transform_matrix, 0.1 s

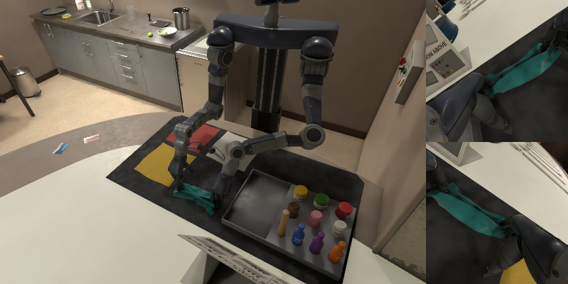R 508 -237 18, -10 13 -99, 98 -13 -12, 73, tips 15 -13 123, 15 106 123, 7 44 74, -10 40 66, -22 39 59. L 530 -57 20, -15 -10 -98, -98 16 13, 67, tips 15 12 123, 15 -96 126, 6 -43 74, -10 -40 66, -22 -39 60. Base. Camera 1193 233 989, -67 -31 -67, -38 92 -4
right matrix: 0.142 0.984 -0.105 0.508 0.983 -0.127 0.134 -0.237 0.118 -0.122 -0.985 0.018; gripper: 0.073; thumb: 0.015 -0.013 0.123; index: 0.015 0.106 0.123; middle: 0.007 0.044 0.074; ring: -0.010 0.040 0.066; little: -0.022 0.039 0.059
left matrix: -0.139 -0.979 -0.147 0.530 -0.982 0.155 -0.104 -0.057 0.125 0.130 -0.984 0.020; gripper: 0.067; thumb: 0.015 0.012 0.123; index: 0.015 -0.096 0.126; middle: 0.006 -0.043 0.074; ring: -0.010 -0.040 0.066; little: -0.022 -0.039 0.060
base: 0.000 0.000 0.000

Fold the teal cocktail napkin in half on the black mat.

right matrix: 0.142 0.983 -0.116 0.507 0.983 -0.126 0.135 -0.236 0.118 -0.133 -0.984 0.015; gripper: 0.068; thumb: 0.015 -0.013 0.122; index: 0.016 0.096 0.125; little: -0.021 0.039 0.059
left matrix: -0.138 -0.978 -0.154 0.529 -0.983 0.155 -0.102 -0.057 0.123 0.137 -0.983 0.018; gripper: 0.068; index: 0.015 -0.098 0.125; little: -0.021 -0.039 0.060
